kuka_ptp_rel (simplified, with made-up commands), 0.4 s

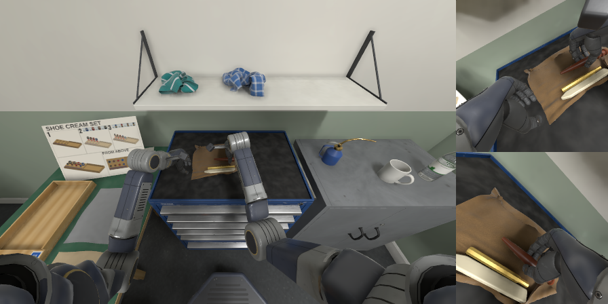R joints -32 43 18 68 -18 -73 7, 619 -6 984, 0 0 -100, 99 13 0, 16, tips 17 29 124, 20 62 125, 4 60 125, -13 57 122, -28 57 110. L joints 40 28 -42 103 26 -80 16, 534 183 1018, 5 -24 -97, -100 0 -5, 31, tips 15 -24 125, 21 -70 125, 4 -70 125, -12 -70 121, -27 -72 109. Torso joints 687. Base. Head 0 46. Camera 115 1 1549, 70 0 -72, 0 -100 0

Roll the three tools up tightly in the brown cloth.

R: PTP_REL {A1 -0.90, A2 1.69, A3 -0.72, A4 -2.96, A5 -1.15, A6 0.93, A7 2.19}
R: GRIP(1.5)
